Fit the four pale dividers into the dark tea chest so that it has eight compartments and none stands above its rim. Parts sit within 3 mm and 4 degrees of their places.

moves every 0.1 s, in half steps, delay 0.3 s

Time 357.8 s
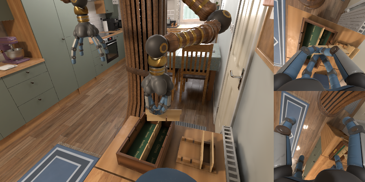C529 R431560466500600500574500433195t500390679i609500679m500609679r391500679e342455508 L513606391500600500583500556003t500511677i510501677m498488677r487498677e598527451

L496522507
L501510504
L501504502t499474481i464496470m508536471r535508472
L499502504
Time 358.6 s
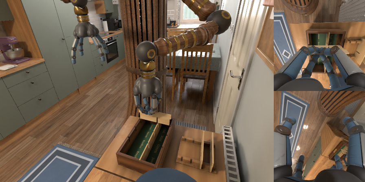C529 R431560466500600500574500433195t500390679i609500679m500609679r391500679e342455508 L507613397500600500593500536003t500511677i510501677m498488677r487498677e596527449

Lt499474481
L501500502498500499500t498474481
L501502504499502498500t498474481r535510472
L501502504t498474481
L499504504499500498500t498474481
L499512502499500498500t498474481m510535472
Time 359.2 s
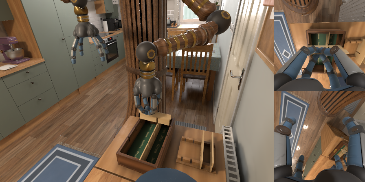C529 R431560466500600500574500433195t500390679i609500679m500609679r391500679e342455508 L508613397501600500593500536003t500511677i510501677m498488677r487498677e596527449

L501518502t498474481
L501526504t498474481
L501530504t498474481r535511472
L499524502t498474480i464494469
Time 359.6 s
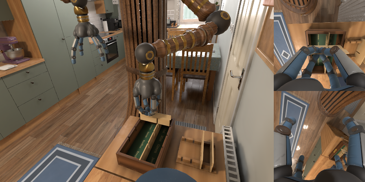C529 R431560466500600500574500433195t500390679i609500679m500609679r391500679e342455508 L508615397502600500594498535003t500511677i510501677m498488677r487499677e595528449

L499516502t498474480
L499508504t498474480
Lt498474481m511535472
Lt498474481
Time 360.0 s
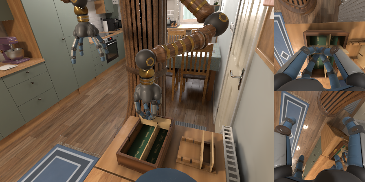C529 R431560466500600500574500433195t500390679i609500679m500609679r391500679e342455508 L508621397502600500593498535003t500511677i510501677m498488677r487499677e594529449

Lt498474481r535512472
Lt498474481
L501502502t498474481
L499508502t498474481i464493469
L499514504t498474481r534512472
L499518504t498474481m512535472
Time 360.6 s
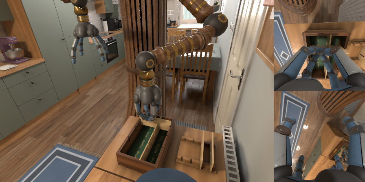C529 R431560466500600500574500433195t500390679i609500679m500609679r391500679e342455508 L508622397502600499594498535003t500511677i510501677m498488677r487499677e594530450

L501522502t498474481r534513472e492502493
L501522502t498474481
L499520502t498474481
L499514504t497474481
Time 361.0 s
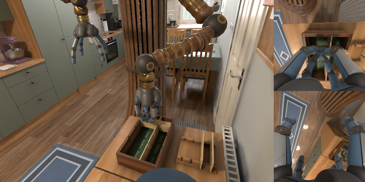C529 R431560466500600500574500433195t500390679i609500679m500609679r391500679e342455508 L507626397502600500594498535003t500511677i510501677m498488677r488499677e593531450

L501506504t497474481m512534472
Lt497474481
Lt497474481m513534472r534514473
L499502502t497474481i464492469
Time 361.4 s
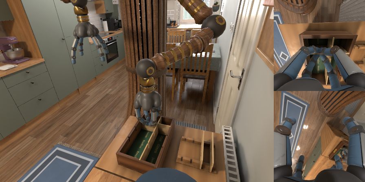C529 R431560466500600500574500433195t500390679i609500679m500609679r391500679e342455508 L508630397502600500593498535003t500511677i510501677m498488677r488499677e592532450

Lt498480486i471494478m506528479r528507479
Lt499493496i489498494m504510495r510504495
Lt500501500i501500500m500499500r499500500
Lt500501500i501500500r499500500
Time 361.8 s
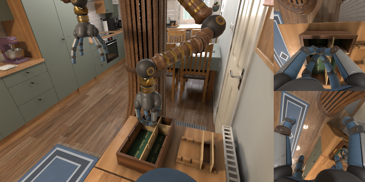C529 R431560466500600500574500433195t500390679i609500679m500609679r391500679e342455508 L508630397502600499593498535003t500511677i510501677m498488677r488499677e592532450

Lt500501499i502499499m501498499r499500499
Lt500501499i502499499m501499499r499501499
Lt500506500i507499500m501495500r494501500
Lt500508501i509499501m502492501r491502501
Lt500508501i509499501m502492502r491502502
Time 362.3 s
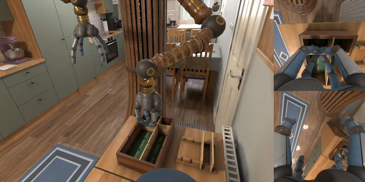C529 R431560466500600500574500433195t500390679i609500679m500609679r391500679e342455508 L508631397502600500593498535010t500514677i513501677m498485677r485498677e592532450

Lt500504501i505499502m501496502r497501502
L501496504i501500501
L501486504t500499500
L501472502t500499500i499500500
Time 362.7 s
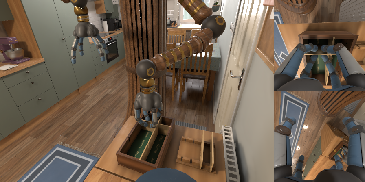C529 R431560466500600500574500433195t500390679i609500679m500609679r391500679e342455508 L508631397502600499593498535026t500523678i522500678m500477679r476500678e592532450

L502450501
L507434498500494500500
L534440483500470500500
L560458465500448500500e516502530
